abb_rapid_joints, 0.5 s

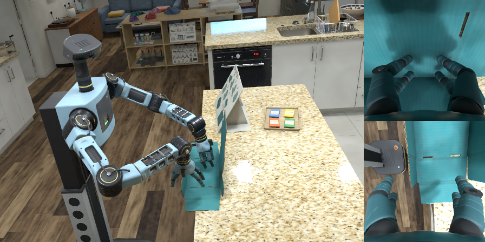R joints 49 49 -55 100 75 -86 44, 479 -192 1009, 2 25 -97, 100 -5 1, 112, tips 18 -66 131, 19 66 131, -19 66 131, -19 -66 131. L joints 56 13 -68 68 46 -81 -42, 564 56 937, 20 -1 -98, 2 100 0, 44, tips 19 30 131, 19 -30 131, -19 -30 131, -19 30 131. Torso joints 830. Base. Camera 649 -1441 1969, -12 88 -46, 99 8 -10
T_ROB_R: MoveAbsJ [49.3,48.6,-54.6,99.5,75.0,-86.2,44.3], vmax, fine, tool0;
T_ROB_R: g_MoveTo 111.7;
T_ROB_R: Set_thumb [18.4,-66.1,131.1];
T_ROB_R: Set_index [18.6,65.9,130.9];
T_ROB_R: Set_middle [-18.6,66.5,131.1];
T_ROB_R: Set_ring [-18.6,-66.0,130.9];
T_ROB_L: MoveAbsJ [56.4,13.0,-68.2,67.8,46.5,-80.6,-41.6], vmax, fine, tool0;
T_ROB_L: g_MoveTo 43.9;
T_ROB_L: Set_thumb [18.6,30.3,131.0];
T_ROB_L: Set_index [18.6,-29.8,131.2];
T_ROB_L: Set_middle [-18.6,-29.7,130.9];
T_ROB_L: Set_ring [-18.6,30.1,130.8];
Set_torso [830.0];
Set_base [0.0,0.0,0.0];

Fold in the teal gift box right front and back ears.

T_ROB_R: MoveAbsJ [47.8,43.3,-60.9,93.4,63.7,-83.2,43.7], vmax, fine, tool0;
T_ROB_R: g_MoveTo 85.8;
T_ROB_R: Set_thumb [18.4,-56.3,133.8];
T_ROB_R: Set_index [18.6,51.7,133.6];
T_ROB_R: Set_middle [-18.6,52.1,133.8];
T_ROB_R: Set_ring [-18.6,-51.8,133.6];
T_ROB_L: MoveAbsJ [55.6,12.7,-68.8,66.5,45.6,-78.9,-41.6], vmax, fine, tool0;
T_ROB_L: g_MoveTo 48.6;
T_ROB_L: Set_thumb [18.6,30.9,131.3];
T_ROB_L: Set_index [18.6,-34.8,132.2];
T_ROB_L: Set_middle [-18.6,-30.1,130.9];
T_ROB_L: Set_ring [-18.6,30.1,131.4];
Set_base [-0.1,-0.1,0.0];
